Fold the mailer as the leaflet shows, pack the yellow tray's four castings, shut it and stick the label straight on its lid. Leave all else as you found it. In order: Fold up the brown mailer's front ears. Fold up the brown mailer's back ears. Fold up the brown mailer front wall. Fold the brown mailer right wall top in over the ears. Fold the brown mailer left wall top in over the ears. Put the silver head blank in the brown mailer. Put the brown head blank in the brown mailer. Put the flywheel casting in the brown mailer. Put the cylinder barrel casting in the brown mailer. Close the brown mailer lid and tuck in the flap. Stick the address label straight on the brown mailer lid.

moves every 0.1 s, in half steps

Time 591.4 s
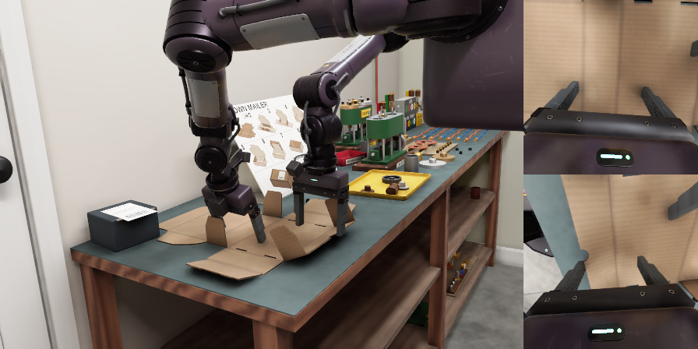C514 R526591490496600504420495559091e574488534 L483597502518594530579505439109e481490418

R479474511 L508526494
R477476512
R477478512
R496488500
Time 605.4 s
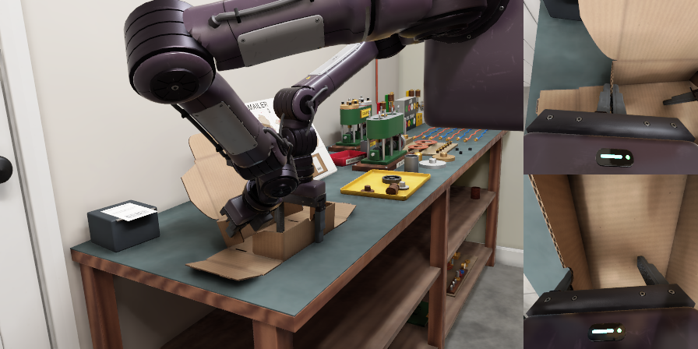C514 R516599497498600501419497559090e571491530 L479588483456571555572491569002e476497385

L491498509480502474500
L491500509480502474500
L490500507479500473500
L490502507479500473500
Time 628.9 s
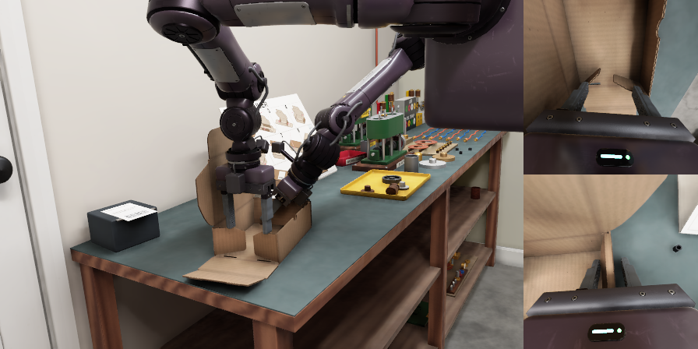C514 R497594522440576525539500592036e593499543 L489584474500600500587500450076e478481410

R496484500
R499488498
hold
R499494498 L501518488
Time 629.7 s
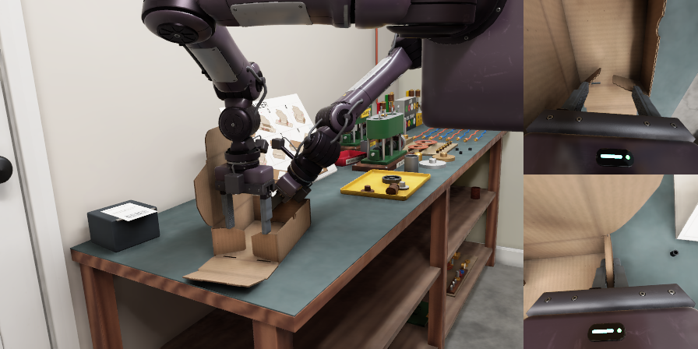C514 R497592522438574526538499592009e594498544 L489584474500600501587500450075e478480408

hold
R503504501499500503515 L500516491498500501508
R503508501 L501514493
R501508502
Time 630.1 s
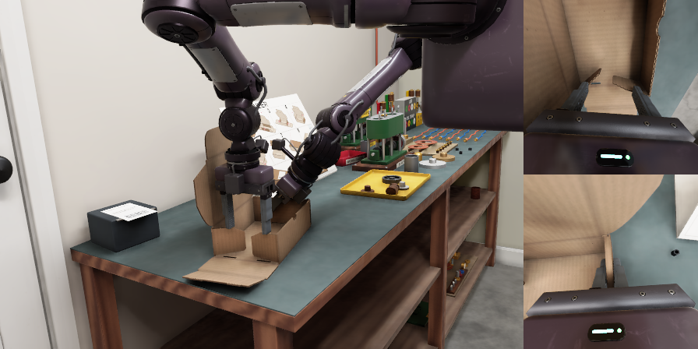C514 R497593522437574526538500592010e594499544 L489584474500600501587500450082e478480408

R501504502
hold
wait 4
R502502499500500500485
hold
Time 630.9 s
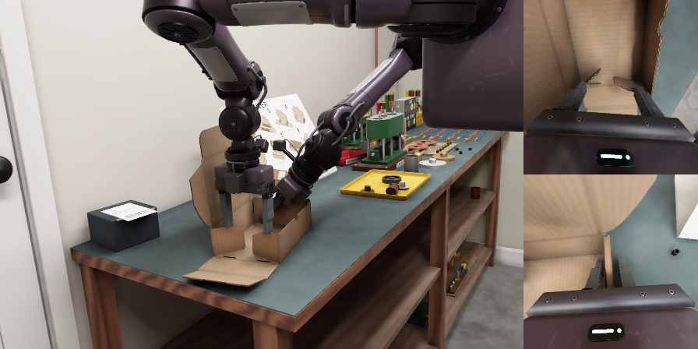C514 R497593523437573526538500592024e594499544 L489584474500600501587500450083e478480408

hold
hold
hold
R499500503502500499497
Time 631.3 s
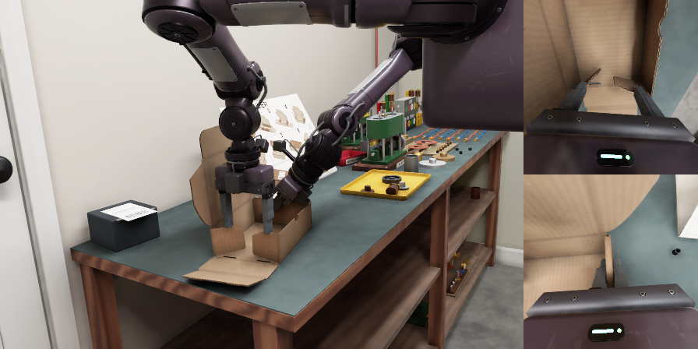C514 R497593522437573526538500592009e594499544 L489584474500600501586500450083e478480408

Re492496497
hold
hold
R498506501
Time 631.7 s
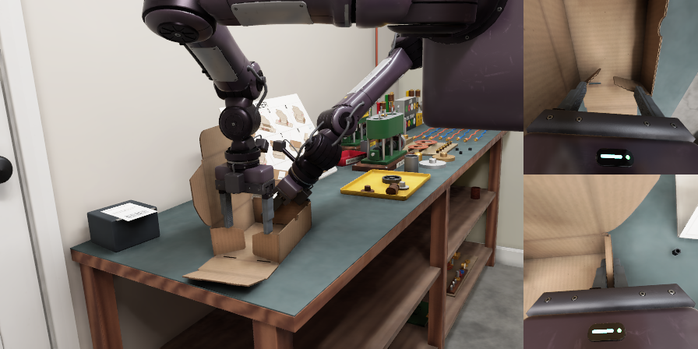C514 R497593522437573526538500593008e593498543 L489584474500600501586500450083e478480408

R497514499500500500500
R497520499
R499526498
R500532500
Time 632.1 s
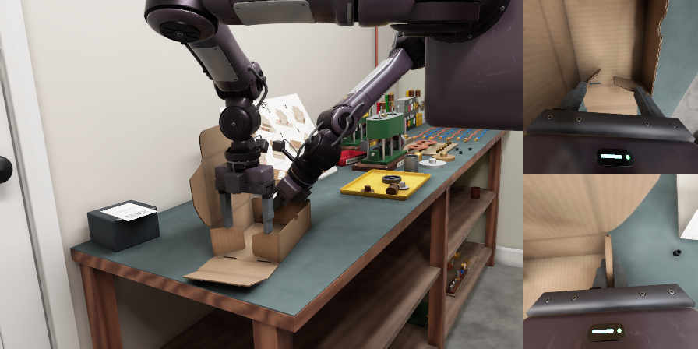C514 R496593522437573525537500593008e593499543 L489584473500600501587501450083e478480409

R500536500
R500540500
R500544500
R501546502
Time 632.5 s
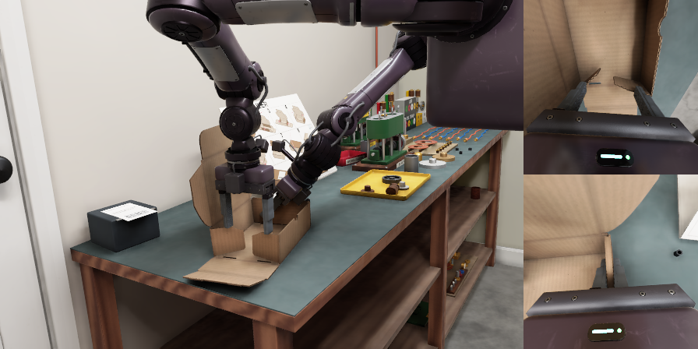C514 R496593522437573525537500593008e593499543 L489584473500600501587501451083e478480409

hold
R503548501
hold
hold
R503548501500502500503
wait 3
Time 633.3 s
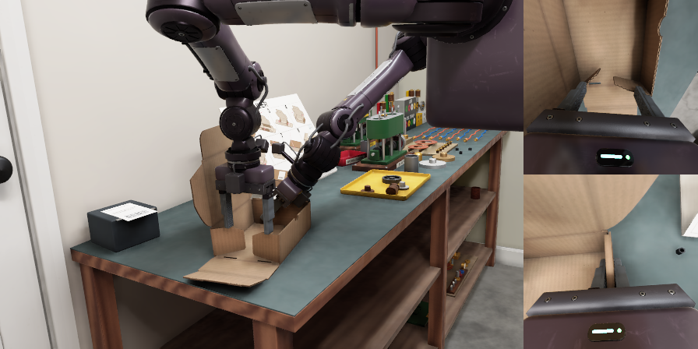C514 R496595522438574525537500593011e593500543 L489584473500600501587500451083e478480409

hold
hold
R499532503
hold
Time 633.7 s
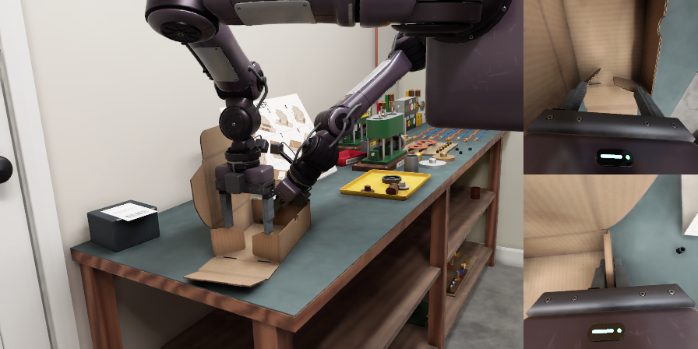C514 R496595522439575524538500593011e592500543 L489584473500600501587500450083e478480409

R499532503504500507500
R498530501504500507496 L500512496498502501467
R497522499504498507500 L503494494
R498512496e494500497 L506472490500500500500
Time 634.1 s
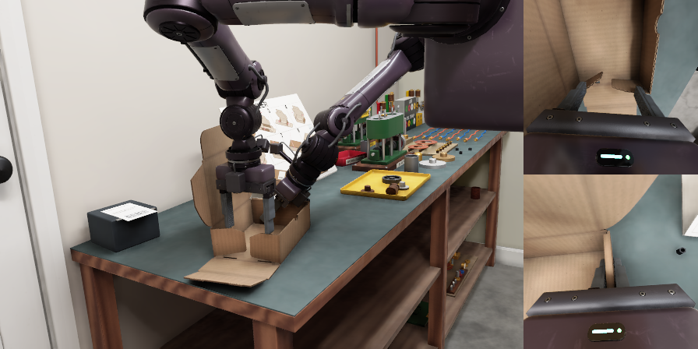C514 R496595522439575524537500593010e592500543 L489583472500600500586500450081e478480409

R500506496 L508464477501490502500
R502500495 L513472459500480500500
L505486454500472500500
R501498497504500507497 L495494460500466500500
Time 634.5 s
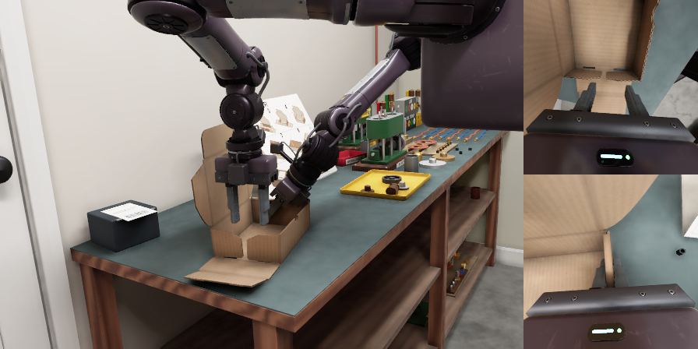C514 R496595522438575525537500593009e592499543 L490577465500600500594501465050e476477400

R501500497 L492500463500464500500
L490502464500464500500e497500468
R506502499502502504500 L489502465500466500500
R513502500502504504500 L488502468499470498500
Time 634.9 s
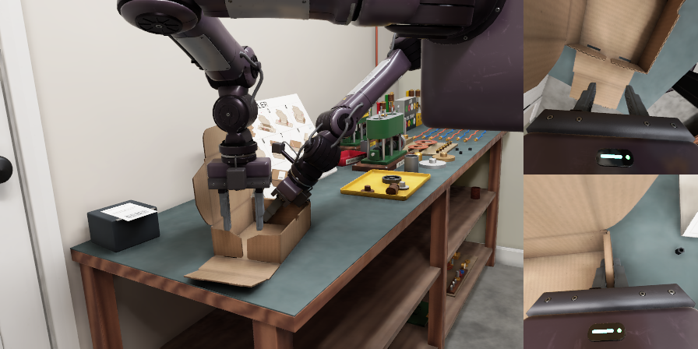C514 R497594522438574525538500593009e593499543 L487577457500600500600500492050e475478391

R525502500501510502500 L486504473499474498500
R535504502501514502500 L484506479500478500500
R539502502502516504500 L483508484498480501500
R545502504502518504500e513506502 L481508490498482501500
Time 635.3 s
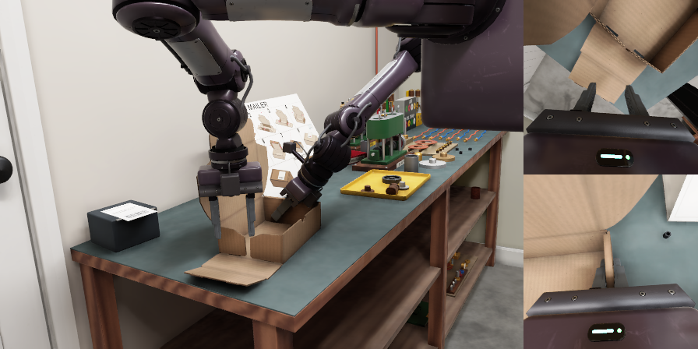C514 R504594522441574532548500588009e597500544 L483579453500600500600500509050e475479386

R547502503504520503500 L478510493500484500500
R546504501503520501500 L478512496500484500500
R541504501501518502500 L476510497500480500500
R537502501502516504500 L476508497501478502500
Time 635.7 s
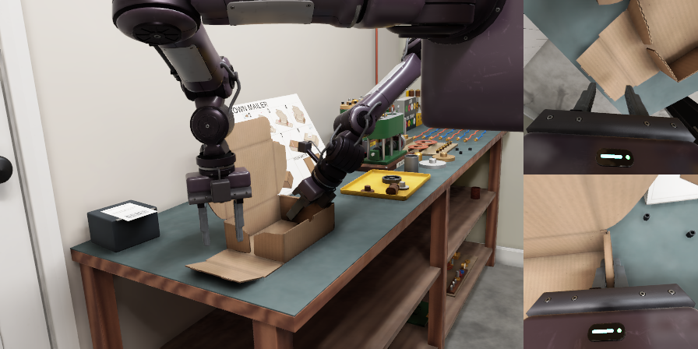C514 R514594523446574540560500580009e601503545 L477581452500600500597500523050e475481385

R527502499504512503500 L474510493501474502500
R517502498504506503500 L476510488500472500500
R509502500 L475510484500468500500
R504504500503502501500 L475510479500464500500e501502488
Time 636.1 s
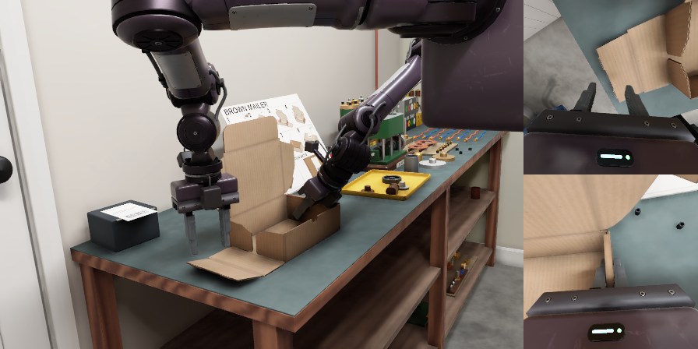C514 R517594523448574543563500577009e604504545 L472584449500600500589500545050e475483383

L477510478500464500500
L478510480500464500500
R500508500 L478510480500464500500
R500512500 L481514481500464500500
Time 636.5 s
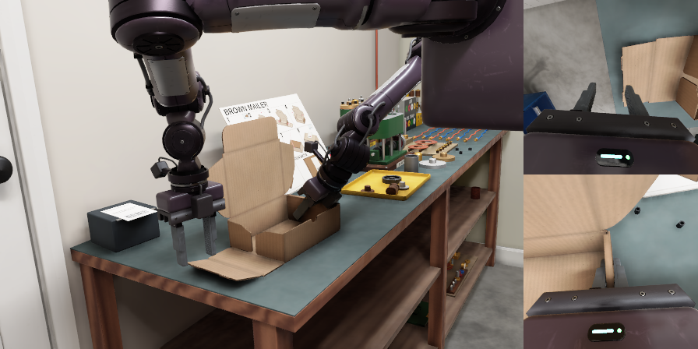C514 R517595523449575542564500577009e604505545 L466586444500600500573500568050e475484379

R500516500 L483532484501472502500
R502520499 L486548487500482500500
L492534493500490500500
R502520499505500506500
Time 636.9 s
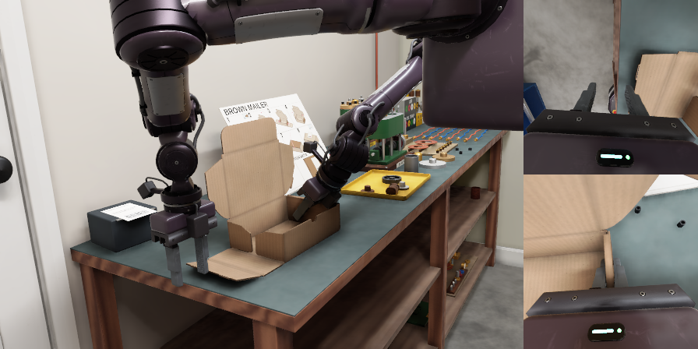C514 R517595523449575542564500577009e604505545 L464594442500600500564500577050e475488379

hold
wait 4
L504498503
hold
L501498502
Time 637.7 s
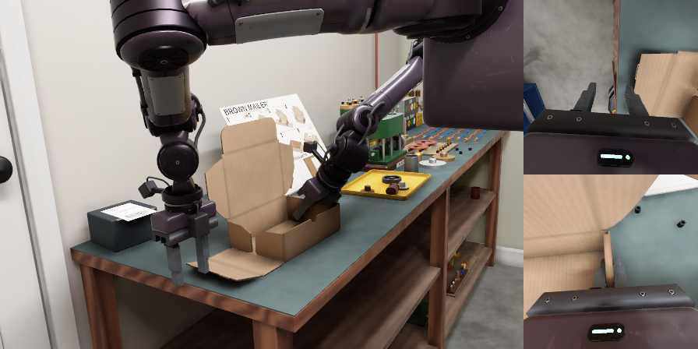C514 R517595523449575542564500577009e604506545 L464593442500600500564500577050e475488379

hold
hold
L503518496
L503534494
L509524504
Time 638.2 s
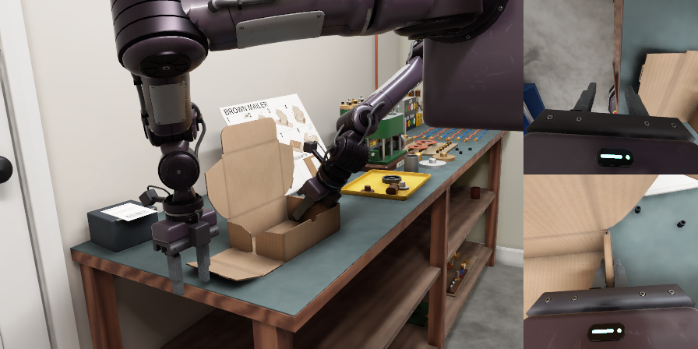C514 R517595523449575542564500577009e604506545 L464598441500600500564500577050e476490379

L515502515
L514480518e498490513
L510464515e497480508
L516454521
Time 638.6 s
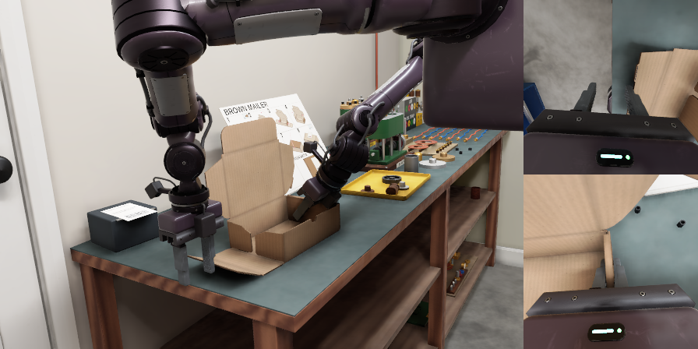C514 R517595523449575542564500577009e604506545 L467593444500600500564500577050e475488381

L523452526
L529458534500500500500
L531468538
L535482540
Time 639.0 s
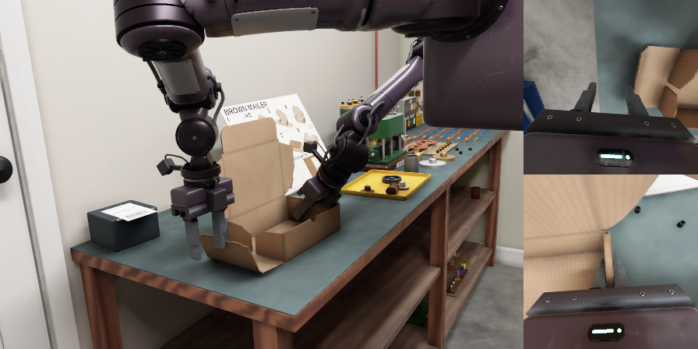C514 R517595523449575542564500577009e604505545 L472585451500600500563500577050e475485384

L535494540
L530506536
L524516528
L510532511e501512520
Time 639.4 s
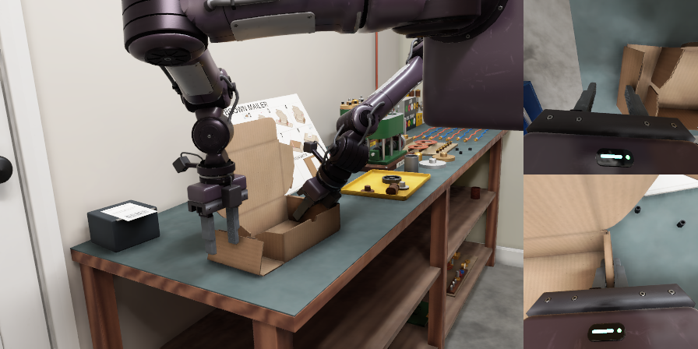C514 R517595523449575542564500577009e604505545 L477587458500600500564500577050e475487391

L496546493e501514506
L488554481
L483552480
L483534493
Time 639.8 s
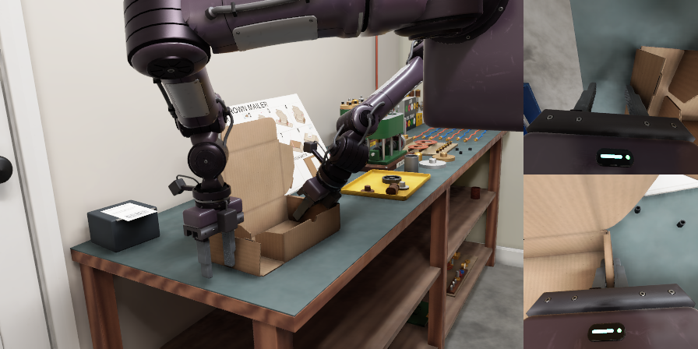C514 R517595523449575542564500577009e604506545 L474598454500600500564500577050e475491390

L487516509
L496502518
L507498517
L509488513
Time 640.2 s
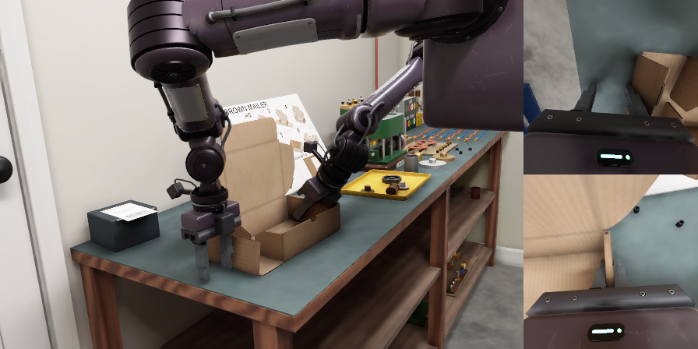C514 R517595523450575542564500577009e604506545 L473598456500600499563501577049e475492393

L511478512
L514466518
L517460523
L521458527
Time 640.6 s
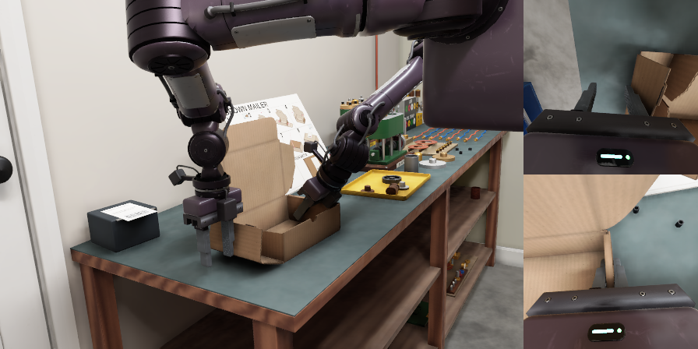C514 R517595523450575542564500577009e604506545 L475591458499600499563501577049e475490393

L524462533503502501500
L523468544513500511500e499482507
L521476552523500522500
L518488556526500527500
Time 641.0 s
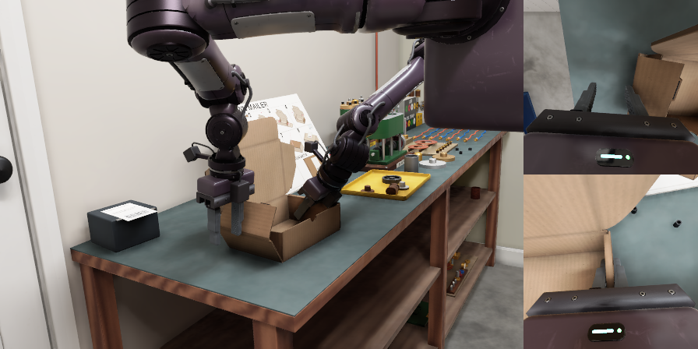C514 R517595524450575543565500576009e604506545 L479584466488599510564500577050e475486394

L512494553525500530500
L505484536525500530500
L499472519525500530500
L501468515525500530500
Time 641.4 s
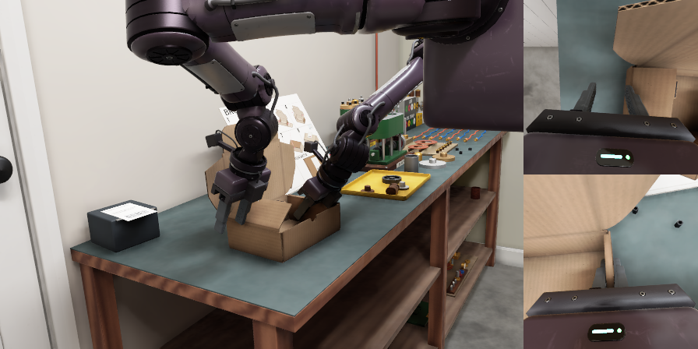C514 R517595524450575542564500577009e604506545 L479580473466590527564501577050e475487393

L506474520525500530500e501502497
L516490530524500528500e500516513
L523502540523500526500e504540520
L527510542516500518500e510554524
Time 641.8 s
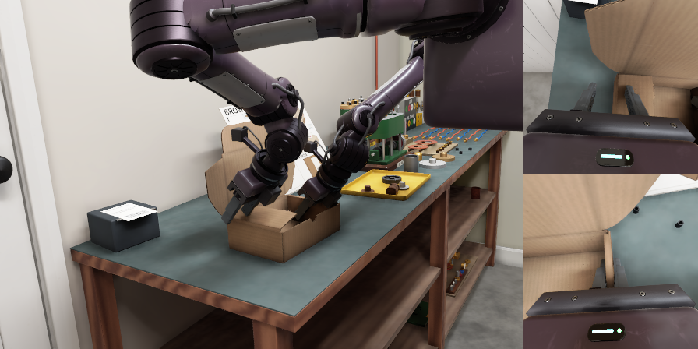C514 R517595523450575542564500577009e604506545 L483579480449575542563500577050e475491394

L528516540506500508500e510552528
L519524528e507534526
L510534515
L501538502
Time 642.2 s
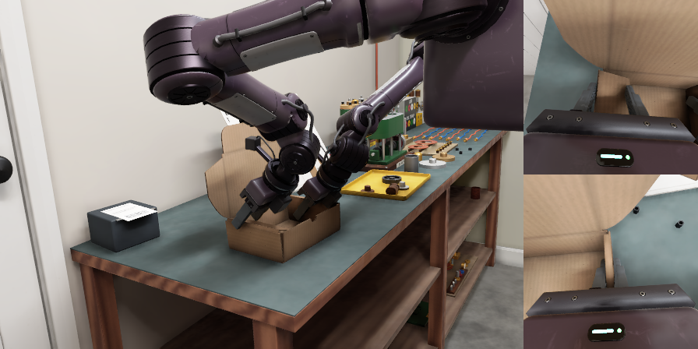C514 R517595523450575542564500577009e604506545 L487584486447573543563500578050e477499400

L493538490
L489530483
L486520482
L491510487
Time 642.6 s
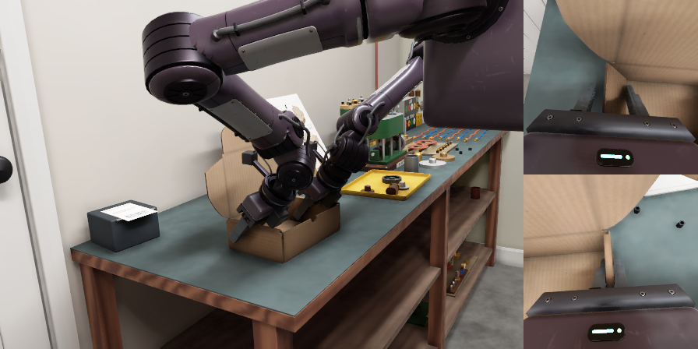C514 R517595523449575542563500577009e604506545 L485590483448574543563500577050e477499398

L495504494501500502500
L496500497
hold
L497498499500500500460
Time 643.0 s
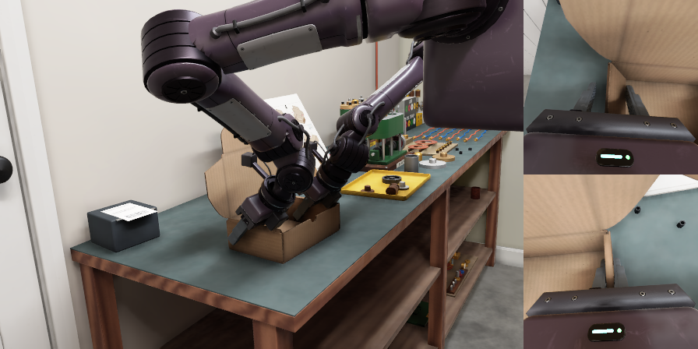C514 R517595523449575542563500577009e604506545 L484591482447573544564500577050e477498398

L497498499500500500460
L497498499498498501460
Le500498509
L497498499500500500463
